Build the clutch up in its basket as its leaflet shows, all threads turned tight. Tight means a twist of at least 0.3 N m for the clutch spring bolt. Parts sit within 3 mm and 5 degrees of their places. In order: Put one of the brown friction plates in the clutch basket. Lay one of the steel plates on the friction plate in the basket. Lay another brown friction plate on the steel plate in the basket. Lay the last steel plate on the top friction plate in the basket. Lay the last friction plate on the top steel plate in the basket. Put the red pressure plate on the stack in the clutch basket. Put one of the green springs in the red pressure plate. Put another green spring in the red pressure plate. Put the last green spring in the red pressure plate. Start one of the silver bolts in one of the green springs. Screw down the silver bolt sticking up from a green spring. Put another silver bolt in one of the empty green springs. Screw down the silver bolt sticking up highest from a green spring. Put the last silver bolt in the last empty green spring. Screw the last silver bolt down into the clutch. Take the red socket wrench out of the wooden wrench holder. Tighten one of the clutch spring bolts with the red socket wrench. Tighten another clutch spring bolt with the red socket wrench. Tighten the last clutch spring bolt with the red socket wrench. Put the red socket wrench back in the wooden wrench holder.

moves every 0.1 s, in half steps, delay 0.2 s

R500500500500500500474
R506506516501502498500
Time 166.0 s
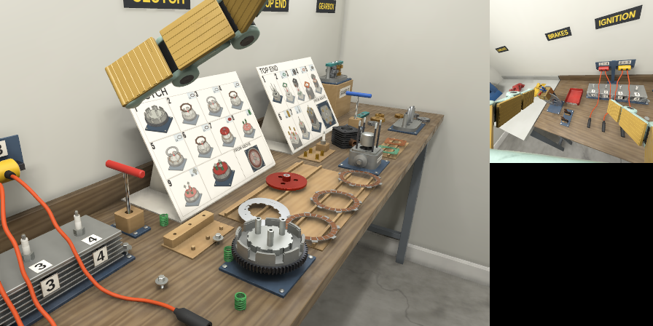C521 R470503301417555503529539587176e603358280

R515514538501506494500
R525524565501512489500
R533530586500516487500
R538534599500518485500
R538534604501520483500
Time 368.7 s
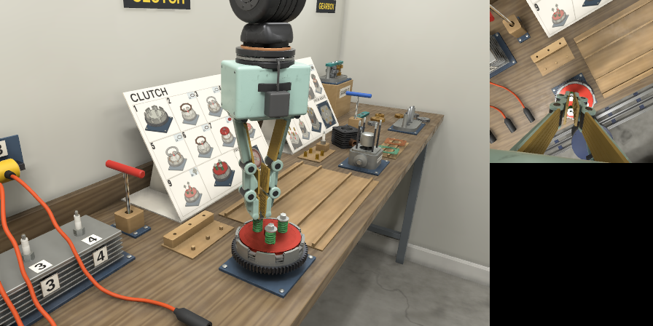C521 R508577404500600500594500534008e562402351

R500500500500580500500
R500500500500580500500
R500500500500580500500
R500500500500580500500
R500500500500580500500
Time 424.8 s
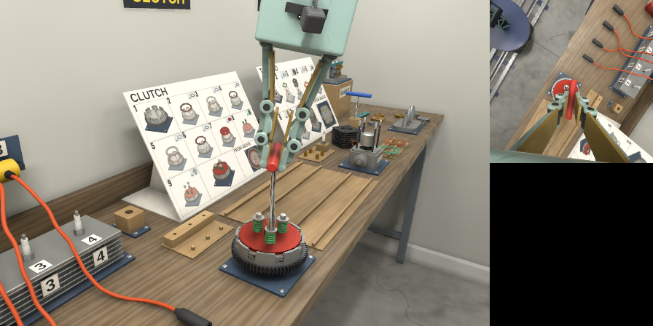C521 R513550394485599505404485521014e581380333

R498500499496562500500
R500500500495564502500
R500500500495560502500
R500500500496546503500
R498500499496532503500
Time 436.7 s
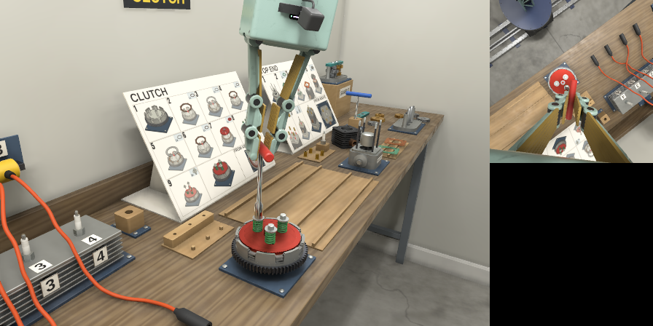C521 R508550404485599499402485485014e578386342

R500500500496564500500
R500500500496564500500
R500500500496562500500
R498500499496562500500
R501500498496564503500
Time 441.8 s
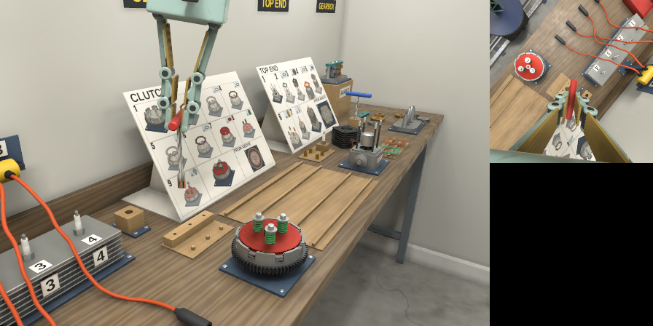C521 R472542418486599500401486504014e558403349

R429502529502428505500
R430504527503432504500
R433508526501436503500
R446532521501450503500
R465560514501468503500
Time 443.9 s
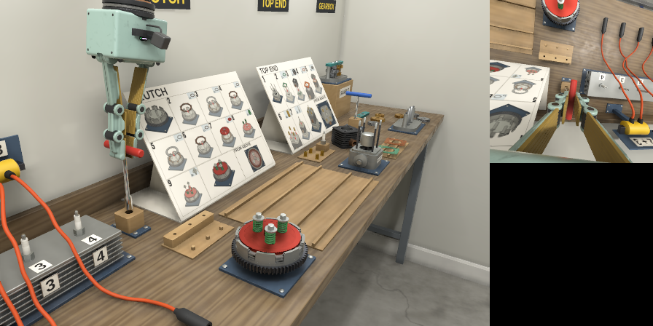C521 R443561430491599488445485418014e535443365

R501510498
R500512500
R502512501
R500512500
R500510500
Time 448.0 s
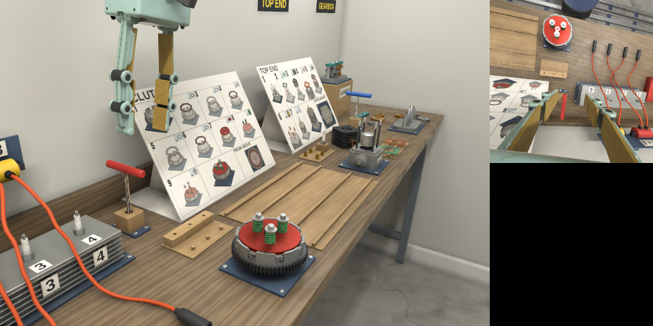C521 R457544419491599488445485418070e547418355

hold
hold
hold
hold
hold
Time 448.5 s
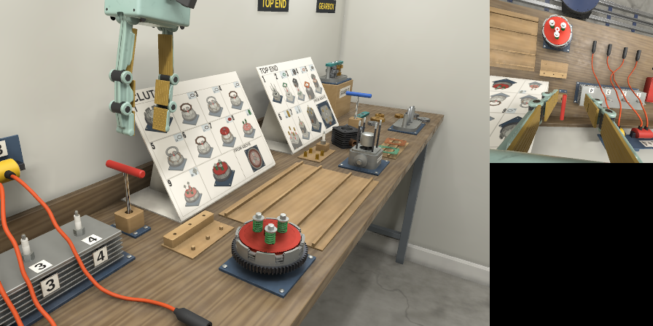C521 R457544419491599488445485418070e547419356

hold
hold
hold
hold
hold
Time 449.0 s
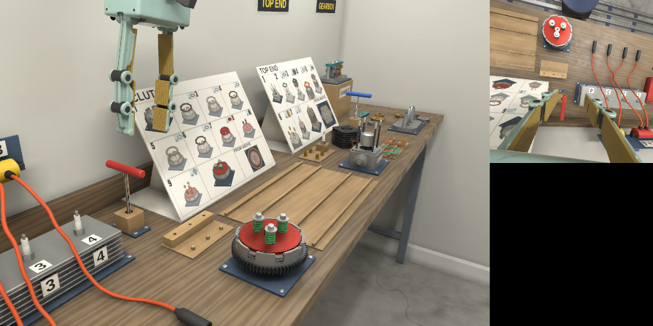C521 R457544419491599488445485418070e547419356

done
